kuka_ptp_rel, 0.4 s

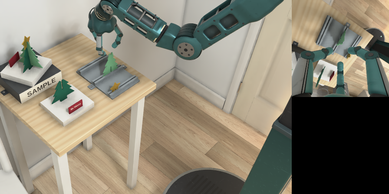R joints -22 31 82 -20 -77 -162, 576 143 164, 1 -13 -99, -100 0 -1, 45, tips 0 -31 152, 27 15 153, -27 15 152. Torso joints 764. Base. Camera -209 861 983, 44 -55 -71, -73 -68 7

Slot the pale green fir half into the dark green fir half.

PTP_REL {A1 1.90, A2 -2.17, A3 -0.05, A4 -0.44, A5 2.41, A6 -1.50}
GRIP(44.8)
